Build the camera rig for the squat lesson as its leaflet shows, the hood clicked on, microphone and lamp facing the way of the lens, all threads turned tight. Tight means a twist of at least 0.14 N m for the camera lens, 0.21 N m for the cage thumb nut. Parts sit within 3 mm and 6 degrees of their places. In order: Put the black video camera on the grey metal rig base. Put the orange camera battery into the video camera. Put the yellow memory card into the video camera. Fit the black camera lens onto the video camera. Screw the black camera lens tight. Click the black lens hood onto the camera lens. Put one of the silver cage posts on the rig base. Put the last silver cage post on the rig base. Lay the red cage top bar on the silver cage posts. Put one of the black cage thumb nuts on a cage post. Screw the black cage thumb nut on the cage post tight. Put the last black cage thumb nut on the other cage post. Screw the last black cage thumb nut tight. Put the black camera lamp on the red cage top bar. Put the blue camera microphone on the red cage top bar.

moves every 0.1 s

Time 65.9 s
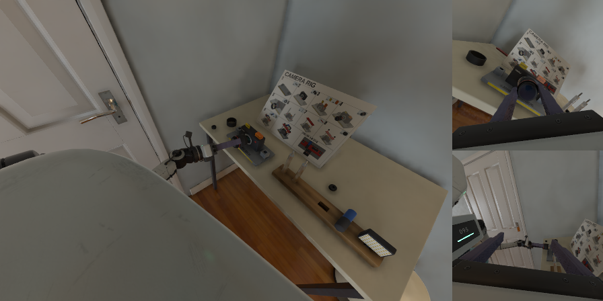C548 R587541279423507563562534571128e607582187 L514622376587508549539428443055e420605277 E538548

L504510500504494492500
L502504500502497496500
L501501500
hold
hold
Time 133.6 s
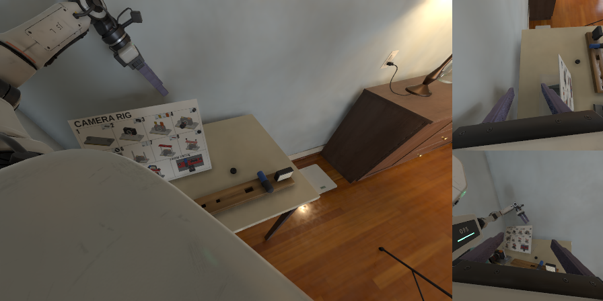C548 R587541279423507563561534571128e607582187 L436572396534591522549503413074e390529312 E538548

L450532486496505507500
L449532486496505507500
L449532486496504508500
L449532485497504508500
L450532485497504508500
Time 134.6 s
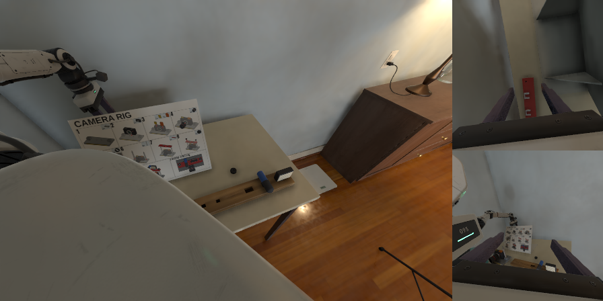C548 R587541279423507563561534571128e607582187 L380607381511599505532501405074e386522306 E538548

L453529487497504508500
L459525489497504507500
L469519492498503505500
L479513494499501504500
L489506497
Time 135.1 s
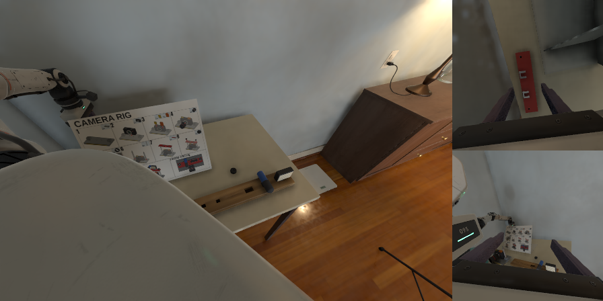C548 R587541279423507563561534571128e607582187 L361619375501600500526500404074e387528309 E538548

hold
hold
hold
L500500500
hold
hold
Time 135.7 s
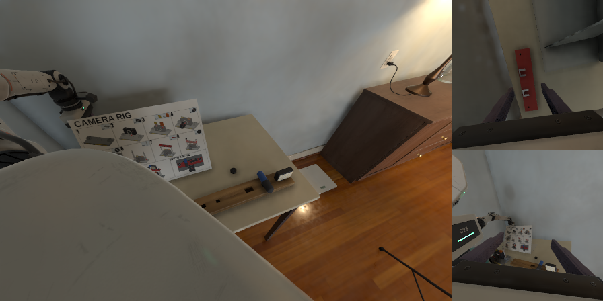C548 R587541279423507563561534571128e607582187 L360620375500600500526500404074e387528309 E538548

L500508501
L500517501
L501524501499500500500
L501526501
L500526501
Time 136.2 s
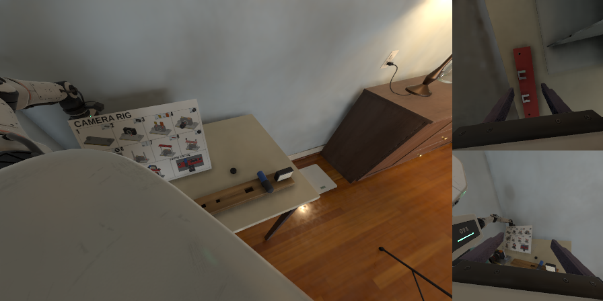C548 R587541279423507563561534571128e607582187 L360631375500600499526499404074e390534313 E538548

L499523500
L500520500
L500516500
L500509500
hold
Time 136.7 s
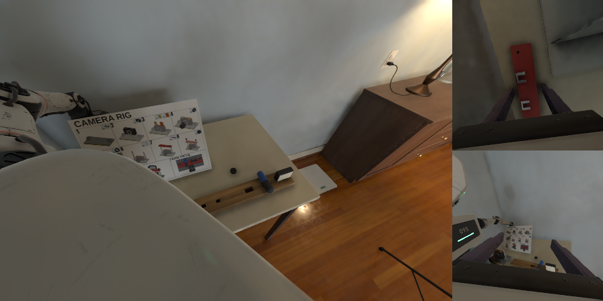C548 R587541279423507563561534571128e607582187 L360639375500600500526500404074e392540316 E538548

L500500500
L500500500500500500460
L501500500500500500460
L500500500500500500460
L500500500500500500460
L500500500500500500460
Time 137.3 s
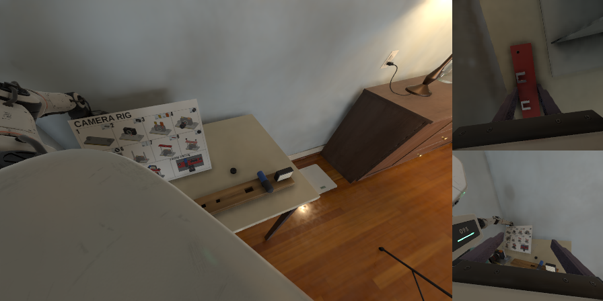C548 R587541279423507563561534571128e607582187 L360639375500600500526500404050e392540316 E538548

L500500500500500500490
L500498500500500500490
L500488500500500500490
L500475501
L499470500
L500473500
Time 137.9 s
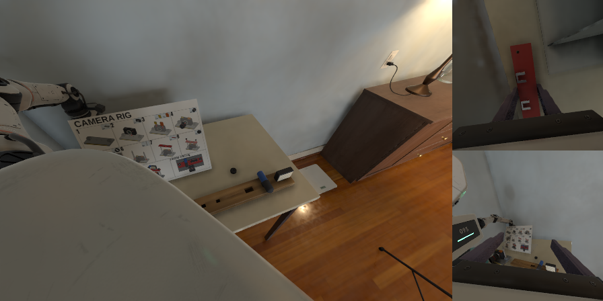C548 R587541279423507563561534571128e607582187 L360629375500600500526500404050e390535313 E538548

L500483500
hold
hold
hold
L504489500
L509477499
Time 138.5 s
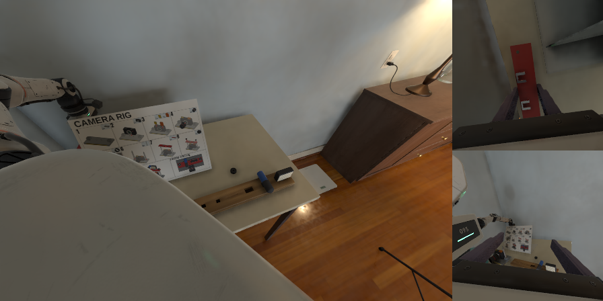C548 R587541279423507563561534571128e607582187 L361625375500600499526499404050e389531311 E538548

L514464499501501499500
L518455499e490480483
L520448498500501498500e492480482
L522445498
L522444497500500498500
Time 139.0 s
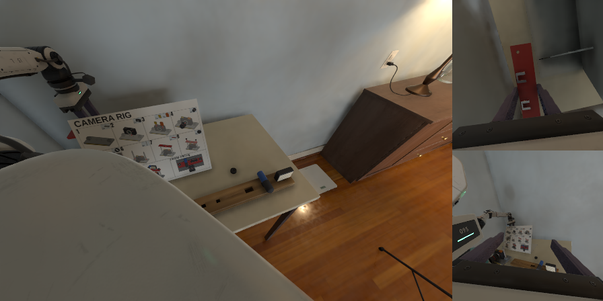C548 R587541279423507563561534571128e607582187 L370601375501600500525500403050e385519302 E538548

L523445498
L523445498500501498500
L522445498500501498500
L522445498500501498500
L522446499500501498500
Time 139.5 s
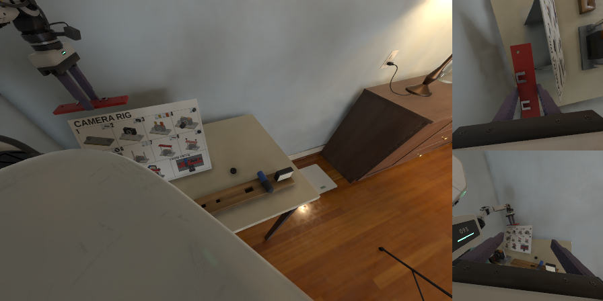C548 R587541279423507563561534571128e607582187 L382570374504600501524500403050e386509298 E538548

L521449499
L518455499500500498500
L514466499
L509477499
L505488500
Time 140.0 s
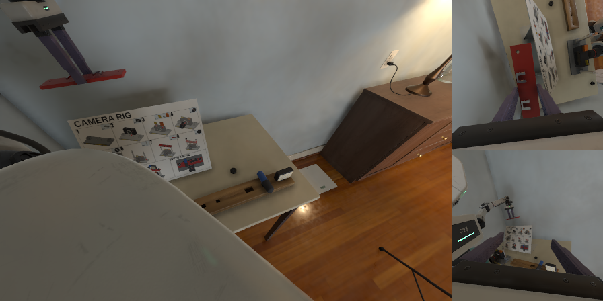C548 R587541279423507563561534571128e607582187 L391549373506600500524499403050e390502300 E538548

L502496500
hold
hold
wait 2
B500500498
B499500493
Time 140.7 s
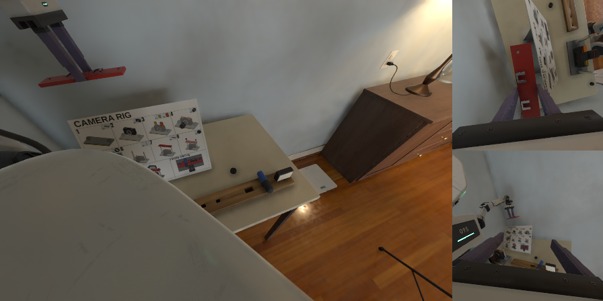C548 R587541279423507563561534571128e607582187 L391549373506600501524499403050e390502300 E538548

B499500485
B499500476
L501499500 B498500468
R501500499 L501499500501501500500 B497500461
L501498500 B497500454
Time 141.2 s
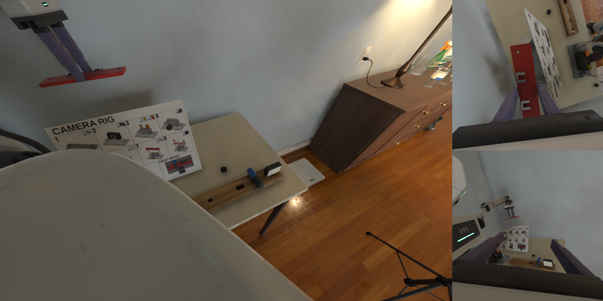C548 R587541279423507563561534571128e607582187 L391549373506600501523499403050e390502300 E538548

B497500447
B496500441
L501499500 B496500436
R500500499 B496501431
L501499500 B496501427
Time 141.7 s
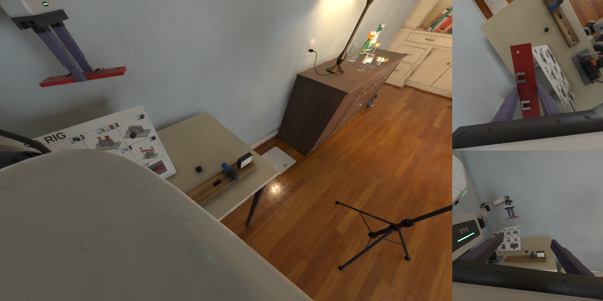C548 R588541279423507563561534571128e607582187 L392548373506600501523500403050e390502300 E538548

B495500423
B495500421
B495500419
R500500499 B495500418
B495501418
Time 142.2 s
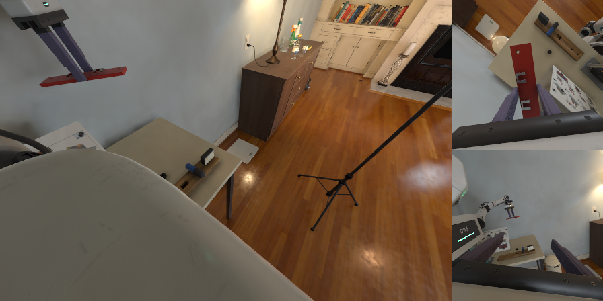C548 R588541279423507563561534571128e607582186 L392549373506600501523500403050e390502300 E538548

B495501420
B495500421
R500500500 B495500423
B495500427
B496500431
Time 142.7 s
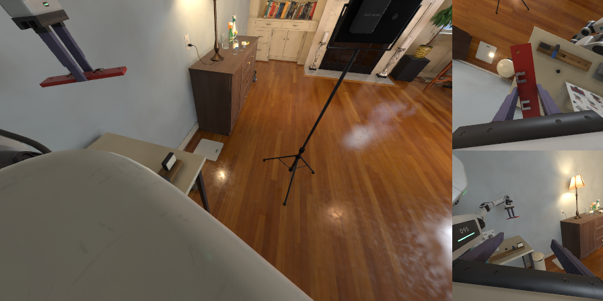C548 R588541279423507563561534571128e607582187 L392548373506600501523500403050e390502300 E538548

B496500435
B496501440
B497501447
R499500500 L499499499 B497500454
B498500461
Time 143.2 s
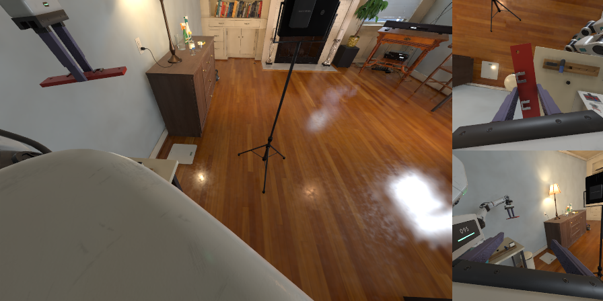C548 R588541279423507563561534571128e607582186 L392549373506600501523500403050e390502300 E538548

R500500500 B498500468
L499499500 B499500475
B499500483
R499500501 L499499499500499500500 B499500492
B502500500
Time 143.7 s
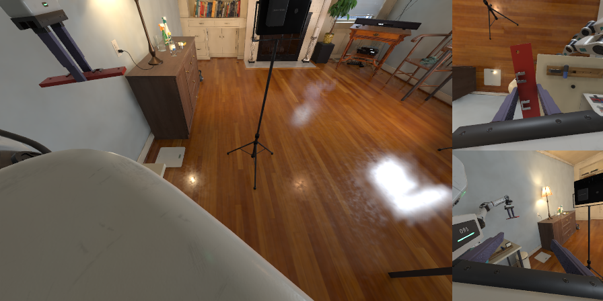C548 R587541279423507563561534571128e607582187 L391549373506600501523500403050e390502300 E538548

B510500506
B520500511
B530500517
B538501522
L499499500 B546501527
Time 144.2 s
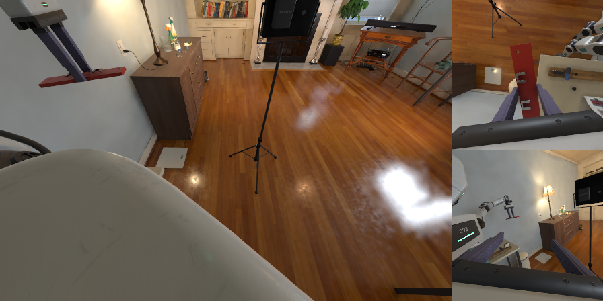C548 R587541279423507563561534571128e607582187 L391548373506600501524500403050e390502300 E538548

R500500501 B553502531
B558502535
B562502537
B566502539
B568503540
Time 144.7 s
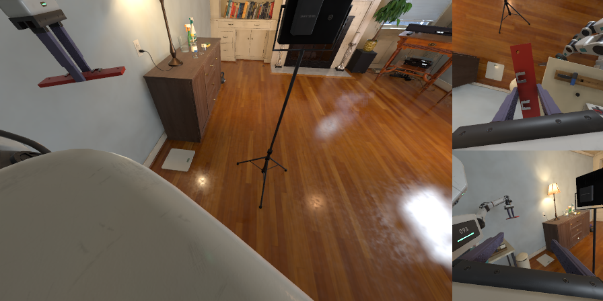C548 R587541280423507563561534571128e607582187 L391548373506600502524500403050e390502300 E538548

L500500500 B567503540
B566502539
B563502537
B559502535
B554502532
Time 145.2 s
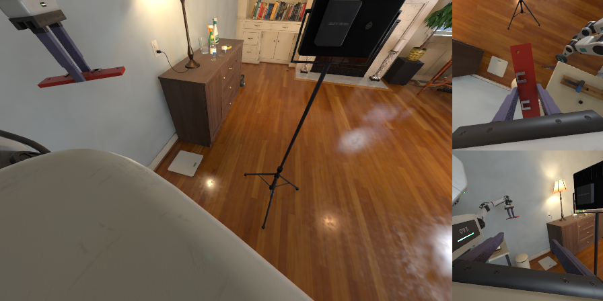C548 R587541280423507563561534571128e607582187 L391549373506600501524500403050e389502300 E538548

B548501529
L500498499 B540501524
B531501518
R500499498 L501498499 B522500513
L500499499 B512500508
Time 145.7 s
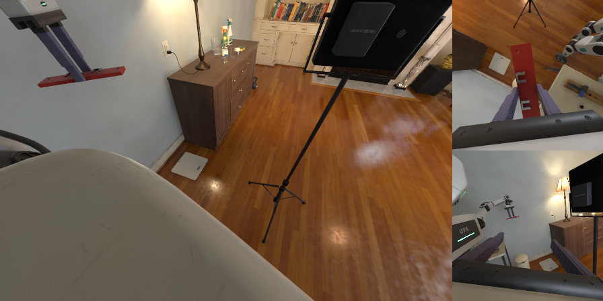C548 R587541279423507563561534571128e607582187 L391549373506600501524500403050e390502300 E538548

B504500504
B500500505
B500500511
B500500518
B501500525
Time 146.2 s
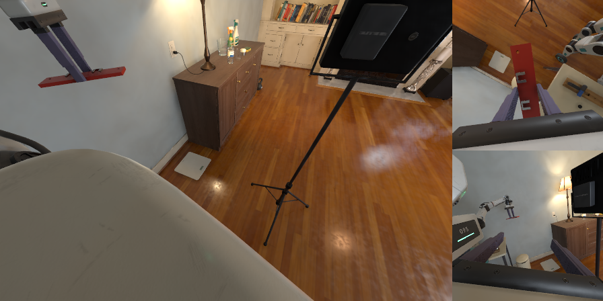C548 R587541279423507563561534571128e607582187 L391549373506600501524500403050e390502300 E538548

R499500500 L499499499 B501500532
B501500539
B501500544
B501500550
R500500500 B501500555
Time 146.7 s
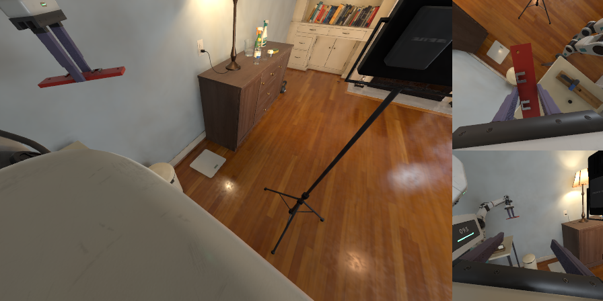C548 R587541279423507563561534571128e607582187 L391549373506600501524500403050e390502300 E538548

L499499499 B501500560
B501500565
R500500500 B501500569
B501500573
R500500500500500500500 B501500576
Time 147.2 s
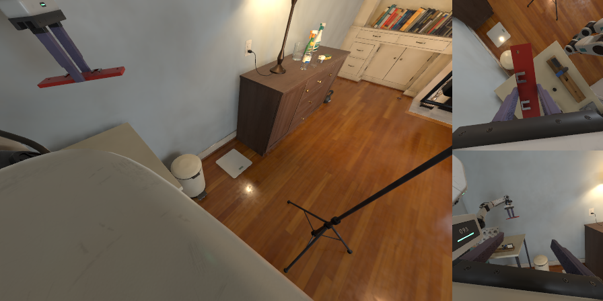C548 R587541280423507563561534571128e607582187 L391549373506600501524500403050e390502300 E538548

B501500578
B501500580
B501500582
L499499499 B501500584
B501500584
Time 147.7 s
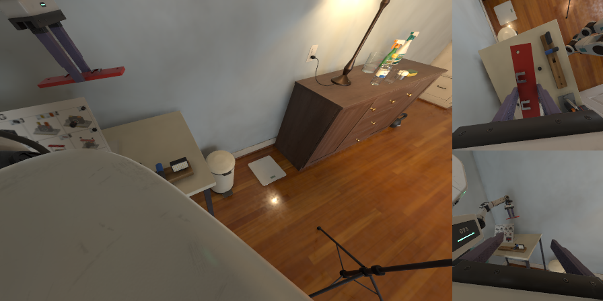C548 R587541280422507563561534571128e607582187 L391549373506600501524500403050e390502299 E538548

B501500583
B501500582
B501500582
B501500580
B501500577
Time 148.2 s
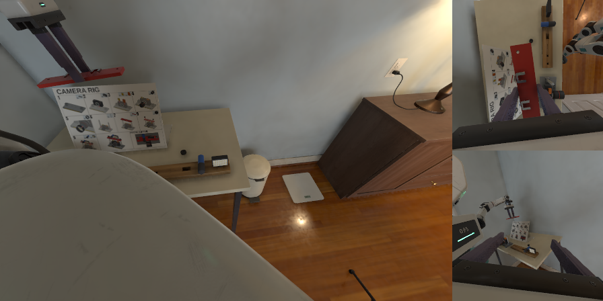C548 R587541280422507563561534571128e607582187 L390549373506600501524500403050e390502299 E538548

L501498500 B501500574
B501500571
B501500567
B501500562
B501500557
